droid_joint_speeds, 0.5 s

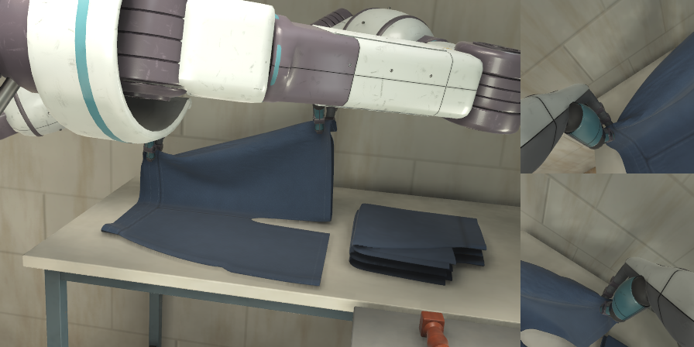R joints 105 57 -76 104 57 -63 44, 820 -268 235, 9 1 -100, 99 13 9, 0, tips 22 46 154, 30 66 156, 4 59 153. L joints 72 36 -48 115 22 -93 58, 748 126 132, 9 2 -100, -99 -13 -10, 0, tips 22 -46 154, 29 -67 155, 4 -63 155. Torso joints 448. Base. Camera -570 -551 500, 92 28 -27, 31 -95 6

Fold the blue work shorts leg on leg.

[0.01, 0.17, 0.00, 0.25, -0.05, 0.02, 0.11, 1.00, 0.000, 0.000, 0.000, 0.000, 0.000, 0.000, 0.000, 0.000, 0.000, -0.04, 0.03, -0.01, 0.16, -0.09, -0.05, 0.06, 1.00, 0.000, 0.000, 0.000, 0.000, 0.000, 0.000, 0.000, 0.000, 0.000, 0.000, 0.000, 0.000, 0.000]
